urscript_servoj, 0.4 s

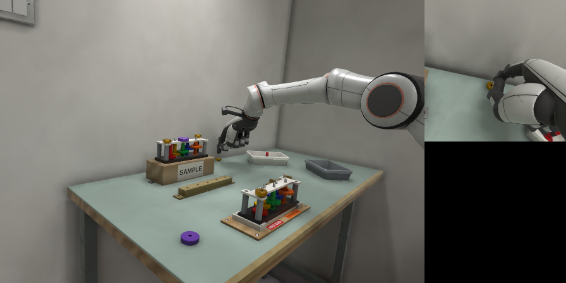R joints -19 50 46 -24 50 3, 885 277 837, 10 1 -100, 99 14 10, 0, tips 47 110 134, 41 156 172, 8 57 91, -14 53 83, -31 53 77. Torso joints 302. Base. Camera -83 515 1065, 97 -16 -17, -15 -99 7
servoj([-0.3341, 0.8777, 0.7942, -0.4192, 0.8659, 0.0591])
rq_move(255)
set_thumb([0.047, 0.110, 0.134])
set_index([0.041, 0.156, 0.172])
set_middle([0.008, 0.057, 0.091])
set_ring([-0.014, 0.053, 0.083])
set_little([-0.031, 0.053, 0.077])
set_torso([0.302])
set_base([0.000, 0.000, 0.0000])

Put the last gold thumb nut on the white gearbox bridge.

servoj([-0.3314, 0.8998, 0.7801, -0.4157, 0.8565, 0.0603])
set_thumb([0.047, 0.111, 0.134])
set_ring([-0.014, 0.053, 0.084])
set_base([0.000, 0.000, -0.0001])
